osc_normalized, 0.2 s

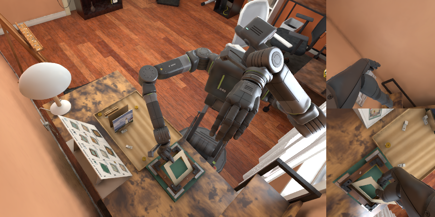R 486 -81 114, -4 77 -64, -6 -64 -77, 3, tips 16 37 124, 24 56 126, 9 54 126, -10 43 56, -22 42 51. L 569 39 710, 59 0 -81, -81 0 -59, 96, tips 15 12 123, 21 -106 124, 4 -106 125, -13 -107 122, -28 -104 102. Base. Camera 893 35 1145, -53 -27 -81, -56 82 8

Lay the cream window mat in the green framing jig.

[0.000, 0.000, 0.000, 0.000, 0.000, 0.000, 0.57, -0.007, -0.048, 0.000, 0.000, 0.042, 0.000, -0.002, 0.059, -0.003, 0.001, -0.018, 0.023, 0.002, -0.007, 0.010, 0.000, 0.000, 0.000, 0.000, 0.000, 0.000, -1.00, 0.000, 0.000, 0.000, 0.000, 0.000, 0.000, 0.000, 0.000, 0.000, 0.000, 0.000, 0.000, 0.000, 0.000, 0.000, 0.000, 0.000, 0.000]
